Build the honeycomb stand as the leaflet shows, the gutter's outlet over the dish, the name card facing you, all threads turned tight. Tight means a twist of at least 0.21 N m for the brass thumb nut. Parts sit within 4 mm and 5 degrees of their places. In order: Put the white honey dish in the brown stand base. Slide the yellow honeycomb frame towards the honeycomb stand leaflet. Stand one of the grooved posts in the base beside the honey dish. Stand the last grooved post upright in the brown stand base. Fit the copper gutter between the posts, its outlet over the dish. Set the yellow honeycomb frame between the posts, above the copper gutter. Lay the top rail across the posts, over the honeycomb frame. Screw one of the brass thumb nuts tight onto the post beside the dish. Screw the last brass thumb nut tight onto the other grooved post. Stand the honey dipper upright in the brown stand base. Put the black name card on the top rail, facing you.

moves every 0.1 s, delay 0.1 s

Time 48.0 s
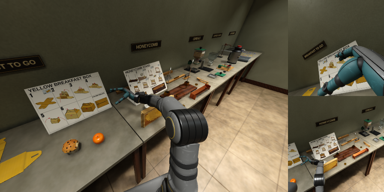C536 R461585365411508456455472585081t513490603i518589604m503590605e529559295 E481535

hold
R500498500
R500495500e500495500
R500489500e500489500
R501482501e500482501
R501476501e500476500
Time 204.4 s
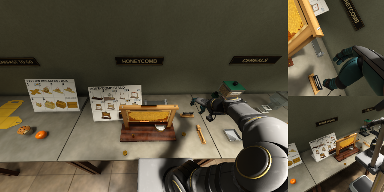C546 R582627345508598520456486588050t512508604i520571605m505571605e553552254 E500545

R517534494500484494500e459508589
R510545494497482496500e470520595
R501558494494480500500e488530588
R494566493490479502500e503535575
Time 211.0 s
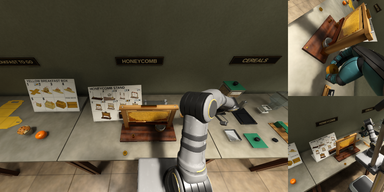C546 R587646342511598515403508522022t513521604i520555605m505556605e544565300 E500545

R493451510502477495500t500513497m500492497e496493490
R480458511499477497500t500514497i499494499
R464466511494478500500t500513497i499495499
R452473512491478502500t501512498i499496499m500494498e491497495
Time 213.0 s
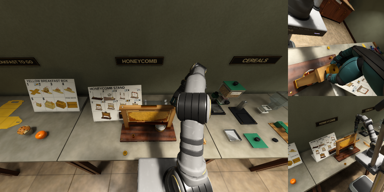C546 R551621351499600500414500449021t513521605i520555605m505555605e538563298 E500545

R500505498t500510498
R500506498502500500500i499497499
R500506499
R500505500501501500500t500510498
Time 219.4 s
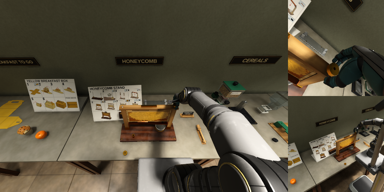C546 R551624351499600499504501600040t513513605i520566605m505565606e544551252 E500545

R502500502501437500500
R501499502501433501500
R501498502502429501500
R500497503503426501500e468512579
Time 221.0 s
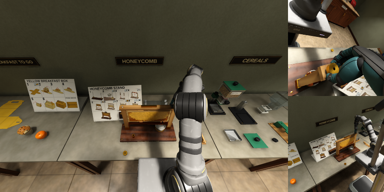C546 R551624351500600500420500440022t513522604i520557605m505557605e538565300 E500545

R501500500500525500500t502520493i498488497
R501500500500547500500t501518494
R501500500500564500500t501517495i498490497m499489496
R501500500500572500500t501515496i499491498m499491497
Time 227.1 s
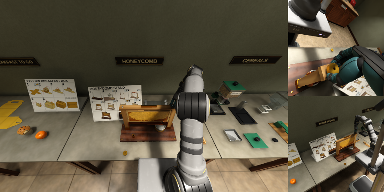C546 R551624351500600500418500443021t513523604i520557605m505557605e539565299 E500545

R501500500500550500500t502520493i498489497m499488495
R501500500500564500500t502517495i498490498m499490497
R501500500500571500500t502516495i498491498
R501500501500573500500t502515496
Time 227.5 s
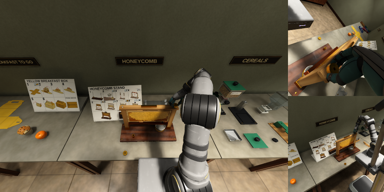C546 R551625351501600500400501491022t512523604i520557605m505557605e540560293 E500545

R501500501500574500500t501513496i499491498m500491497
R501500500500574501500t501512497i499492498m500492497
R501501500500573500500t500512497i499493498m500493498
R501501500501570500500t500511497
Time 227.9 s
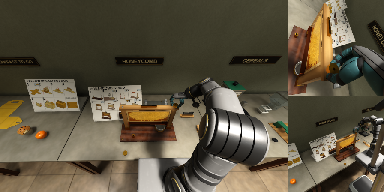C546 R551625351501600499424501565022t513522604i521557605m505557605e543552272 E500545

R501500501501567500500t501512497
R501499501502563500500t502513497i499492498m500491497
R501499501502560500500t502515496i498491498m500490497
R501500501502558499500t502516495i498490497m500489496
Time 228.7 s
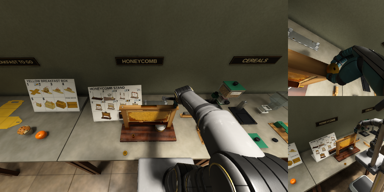C546 R551625351499600499547501588022t512523604i520557605m505558605e540551252 E500545

R502500501500571498500
R502500501500574498500
R502499501500575498500
R502499501500575499500t502517495i499491498m500491497
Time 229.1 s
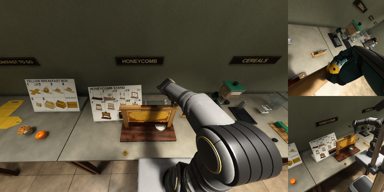C546 R551625351498600500595501532022t512522604i520556605m505557605e540551265 E500545

R501500501499575499500
R501500500499574499500
R501500500499574499500t501509498i499496499m500496499
R501500500498574499500t501500500i499500500m500499500
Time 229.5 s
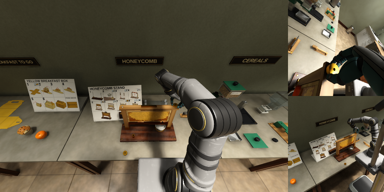C546 R551625351499600501589501454022t511522604i521556605m506557605e543556285 E500545

R501500500498550500500t500499500i500501500m500501500
R501500500499507500500t501498500i500502500m500501500
R501500500500465500500t501498500i500502500m500502500
R500499500500439500500t501497500i500503500m500502500
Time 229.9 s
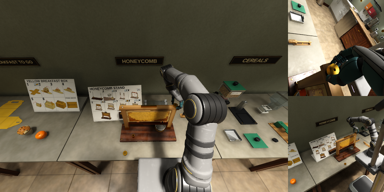C546 R551625351500600500560501420026t511519605i521557605m506559606e544562295 E500545

R500499500500429499500t501494500i500506500m500506500
R500499500500425499500i500506500
R500499500500424499500
R500499500500424499500
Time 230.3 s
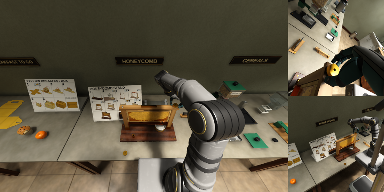C546 R551625352499600501598501483037t512514605i521563605m506564606e542555283 E500545

R500499500500424499500
R501500500500425500500
R501500500500427500500
R501499500501431500500
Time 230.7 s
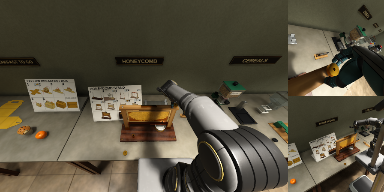C546 R551625351499600499580502560039t512513605i521565605m506565606e539551263 E500545

R501498501502435499500
R501498502502439499500
R502498502502442499500
R502499502501442500500
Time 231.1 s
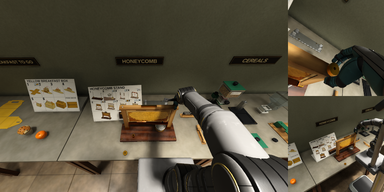C546 R551625351499600499522501598039t512513605i521565605m506565606e541551252 E500545

R502500502501440500500
R502500502501436500500
R501499502502432500500
R501498503502428501500
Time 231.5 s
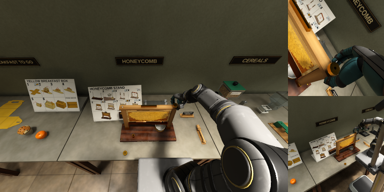C546 R551625351500600497459502591039t512513605i521565605m506565606e547551256 E500545

R500497503502425501500
R500498503502424501500
R500499501501424502500
R500500500500428502500
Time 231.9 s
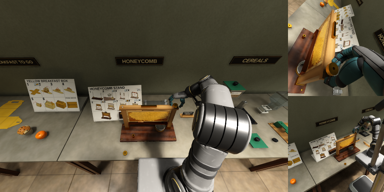C546 R551624352502600500406502534039t512513605i521565605m506565606e541553277 E500545

R500501499499447502500
R500500499499469502500
R500500499
hold
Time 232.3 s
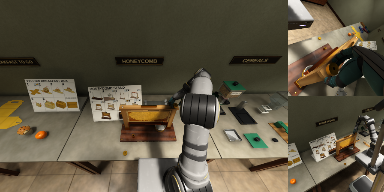C546 R551625351500600500402500479039t512513605i521565605m506565606e540560293 E500545

R501500500500499500500
hold
hold
R500500500500477500500t500504500i499497500m500497500
R500499500500458500500t500506500i499495500m500494500
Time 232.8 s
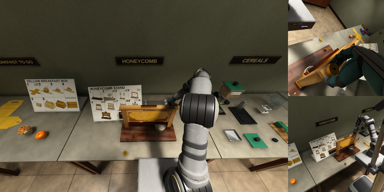C546 R551625351500600500403500477039t512513605i521565605m506565606e540561294 E500545

R500500501500458500500t500506500i500495500
Rt500505500i500495500m500494500
Rt500505500i500495500m500495500
Rt500502500i500498500m500499500
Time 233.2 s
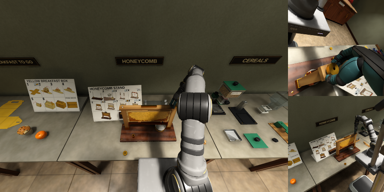C546 R551625351500600500418500443027t513519605i520560605m506559606e540564299 E500545

R501500500500499500500t501508498i499496499m500495498
Rt502520493i499490497m499490495
Rt503526490i498486496m499486494
R501499500500504500500t502523491i499488496m499488495
R501499500500523500500t502524491i498486496m500487495
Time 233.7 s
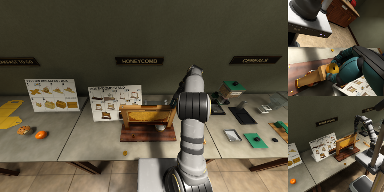C546 R551625351500600500420500440022t513523604i520558605m505557605e539564299 E500545

R501500499500545500500t502523492m500488496e500486478
R501500499500563500500t502521493i498487497
R501500500500571500500t503519494i498489497m500490497
R501500500500575500500t504517495i499490498m500491497
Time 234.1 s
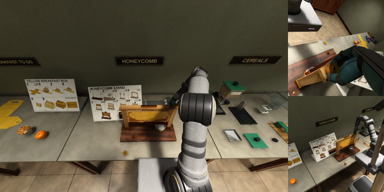C546 R551625351501600500404501473021t511523604i520557605m505556605e540561294 E500545

R501500500500576501500t504515496i499492498m500492498
R501500500500576501500t504513496i499493498m500493498
R501501500500575501500t503512497m500494498
R501501500500572500500t503510497i498494498m500495498
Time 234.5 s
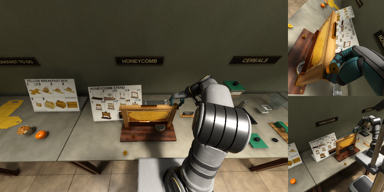C546 R551624351501600499414501551021t512523604i521557605m505556605e542553275 E500545

R500500500501568500500
R500499500502563500500t503512497i498492498m500493498
R500499501502559500500t504517495i498489497m499490497
R500499501502557499500t504522492i498486496m499488495
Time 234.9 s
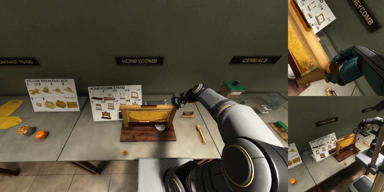C546 R551625351500600498473502596022t512523604i520558605m506557605e548551255 E500545

R500499501501557499500
R500499502501557499500m500489496
R500499502500560499500t504521493i498487496
R501499502500565499500t504520494i498488497m500490497
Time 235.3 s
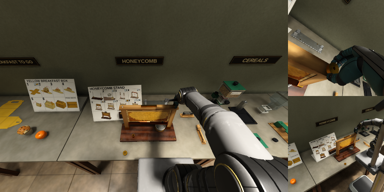C546 R551625351499600499534501594021t512523604i520557605m505556605e541551252 E500545

R501499502500571498500t504518494i498489497m500491497
R501499502501574498500t504516495m500492497
R501499502500576498500t503515496i499490498
R501499502500576498500t503514496i499491498m500493498
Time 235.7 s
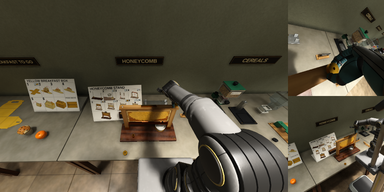C546 R551625351498600499588502548021t512523604i520557605m505556605e539551263 E500545

R501499502499576498500i499492498m500494498
R501499501499577499500t504513496i499493498m500495498
R501500501499577499500t503508498i499496499m500497499
R501500501499576499500t501501500i500499500m500499500
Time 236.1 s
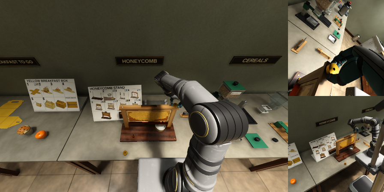C546 R551624351499600501595501469022t511522604i520557605m505556605e542555283 E500545

R501499501498559499500t500499500i500501500m500501500
R501499501498517500500t500499500i500501500m500501500
R501500501498474500500t501498500i500502500m500502500
R501500500499444500500t501498500i500503500m500502500
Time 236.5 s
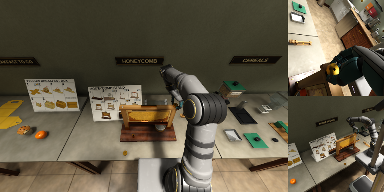C546 R551624351500600501556501417025t511520604i520558605m505558606e544562295 E500545

R501499500500430500500t501493500i500507500m500507499
R501499500500426500500t501494500i500506500m500507499
R500499500500424499500m500505500
R500499499500424499500
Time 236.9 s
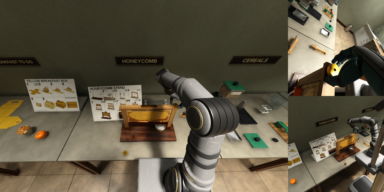C546 R551625352499600501595501469036t512515604i520564605m505564605e542555283 E500545

R500499499500424499500
R500500499500424499500
R501500500500426499500
R500499501501430500500
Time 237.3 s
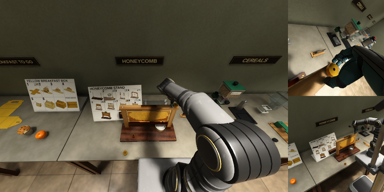C546 R551625351499600500587501548039t512513604i520565605m505566605e539551263 E500545

R501498502501435500500
R501498502502439500500
R501498502502442499500
R502499502501442500500
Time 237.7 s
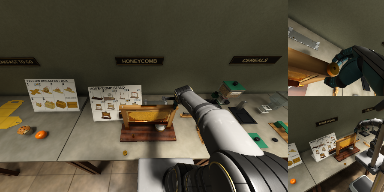C546 R551625351499600498533502594040t512513604i520565605m505566605e541551253 E500545

R502500501501440500500
R502500502501437500500
R501500502502433500500
R501498503502429501500
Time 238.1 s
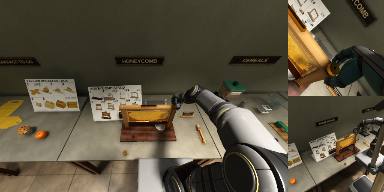C546 R551625351500600498470502595039t512513604i520565605m505566605e548551256 E500545

R500497503502426501500
R500497502502424501500
R500498501502423501500
R500500501500423502500t501502500i500498500m500498500
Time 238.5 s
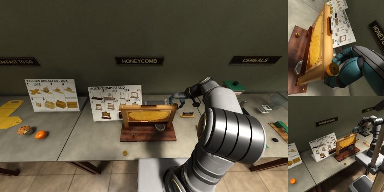C546 R551624351502600499412502548040t512513604i520566605m505566605e541553276 E500545

R500501500499424502500t501505500i500493500m500492500
R500501500499426502500i500495500m500495500
R500501499499443501500t500504500i500495500m500495500
R501500500499465501500t500504500i500495500m500495500
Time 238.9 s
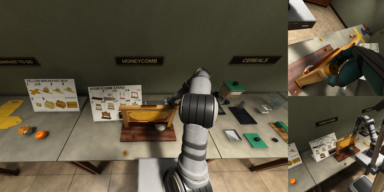C546 R551624351501600500406501467031t513517604i520561605m505560606e539562295 E500545

Ri500495500
Rt500504500
R501500500t500504500i500500499m500500499
Rt500508498i499494498m500494498
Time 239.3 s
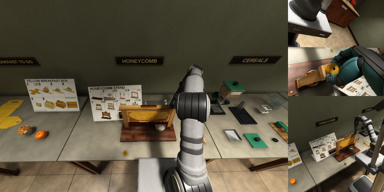C546 R551624352500600500420500440025t513520604i520558606m505557606e539565300 E500545

R501500500500501500500t501518495i499488497m500489496
R501500500500506500500t502524491i498484495m500486494
R501500500500513500500t502522492i498486496m500487495
R501500500500530500500t503521493
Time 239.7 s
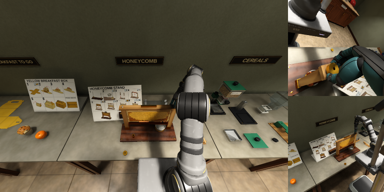C546 R551625351500600500418500442021t512523604i520556605m505556605e539565299 E500545

R501500500500549500500t503519494i498488497m499489496
R501500500500563500500t503517495i498489497m499490497
R501500500500571500500t503514496i499491498m500492497
R501500500500573500500t503511497i499492498m500494498
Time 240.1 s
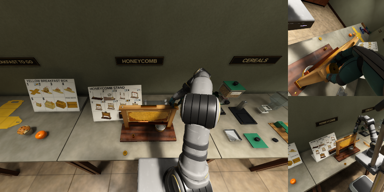C546 R551625351501600500401501489021t512522604i520556605m505555605e540560293 E500545

R501500500500574501500t502509498i499493498
R501500499500574501500t502508498i499494498m500495498
R501501499500574501500i499494499
R501501499500571500500t502510498
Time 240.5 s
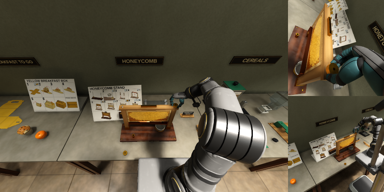C546 R551625351501600499423501564022t513521604i520556605m505556605e543552273 E500545

R501500500501567500500t502513497i499492498m500493498
R501499501502563499500t503514496i498490497m500491497
R500499501502559499500
R500499501502557499500
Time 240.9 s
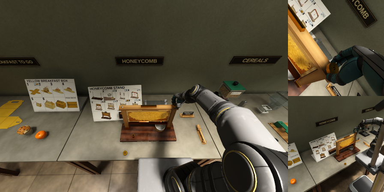C546 R551625351500600498485502599021t513522604i521557605m506556605e547551255 E500545

R500500501501558499500m499492498
R500500501501559499500
R500500501501563499500
R501500501501567499500
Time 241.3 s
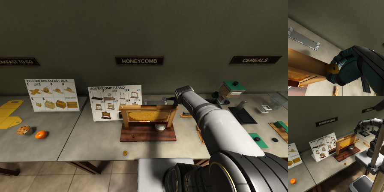C546 R551625351499600499546502589021t513522604i520557605m505556605e540551253 E500545

R501499502501571499500
R501499502500573498500
R501499502500574498500
R501499501499575498500
